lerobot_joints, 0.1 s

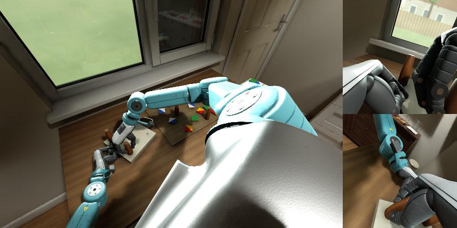R joints 44 57 -57 104 82 -56 -31, 421 -217 850, -9 -1 -100, 41 91 -5, 19, tips 16 30 124, 21 63 125, 5 65 125. L joints 38 -6 -70 52 -69 -13 167, 500 -199 810, 13 -88 -46, -99 -6 -16, 0, tips 21 -44 80, 18 -41 121, 6 -43 74. Torso joints 327. Base. Head -57 47. Camera 102 -67 1383, 37 -58 -73, -84 -54 0
{"right_j1.pos": 44.2, "right_j2.pos": 56.6, "right_j3.pos": -56.7, "right_j4.pos": 104.4, "right_j5.pos": 82.4, "right_j6.pos": -55.6, "right_j7.pos": -30.7, "right_grip.pos": 20, "right_thumb_x.pos": 15.7, "right_thumb_y.pos": 30.0, "right_thumb_z.pos": 124.3, "right_index_x.pos": 20.9, "right_index_y.pos": 63.0, "right_index_z.pos": 125.2, "right_middle_x.pos": 4.6, "right_middle_y.pos": 64.8, "right_middle_z.pos": 124.8, "left_j1.pos": 38.3, "left_j2.pos": -6.1, "left_j3.pos": -69.9, "left_j4.pos": 52.0, "left_j5.pos": -68.7, "left_j6.pos": -13.2, "left_j7.pos": 167.4, "left_grip.pos": 0, "left_thumb_x.pos": 20.9, "left_thumb_y.pos": -44.2, "left_thumb_z.pos": 80.4, "left_index_x.pos": 18.5, "left_index_y.pos": -40.9, "left_index_z.pos": 121.5, "left_middle_x.pos": 6.2, "left_middle_y.pos": -43.3, "left_middle_z.pos": 74.2, "t1.pos": 326.7, "forward.pos": 0.0, "left.pos": 0.0, "turn_left.pos": 0.0, "pan.pos": -57.5, "tilt.pos": 46.6}

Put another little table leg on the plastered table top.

{"right_j1.pos": 34.3, "right_j2.pos": 57.6, "right_j3.pos": -49.1, "right_j4.pos": 113.7, "right_j5.pos": 58.3, "right_j6.pos": -53.0, "right_j7.pos": 6.2, "right_grip.pos": 4, "right_thumb_x.pos": 15.3, "right_thumb_y.pos": 46.0, "right_thumb_z.pos": 119.3, "right_index_x.pos": 20.1, "right_index_y.pos": 55.4, "right_index_z.pos": 122.8, "right_middle_x.pos": 5.0, "right_middle_y.pos": 57.6, "right_middle_z.pos": 122.4, "left_j1.pos": 37.9, "left_j2.pos": -6.3, "left_j3.pos": -70.1, "left_j4.pos": 50.9, "left_j5.pos": -69.6, "left_j6.pos": -13.1, "left_j7.pos": 167.7, "left_grip.pos": 0, "left_thumb_x.pos": 21.5, "left_thumb_y.pos": -44.7, "left_thumb_z.pos": 80.7, "left_index_x.pos": 18.5, "left_index_y.pos": -37.6, "left_index_z.pos": 119.8, "left_middle_x.pos": 6.2, "left_middle_y.pos": -43.3, "left_middle_z.pos": 74.2, "t1.pos": 326.1, "forward.pos": 0.0, "left.pos": -0.2, "turn_left.pos": 0.0, "pan.pos": -57.5, "tilt.pos": 46.6}
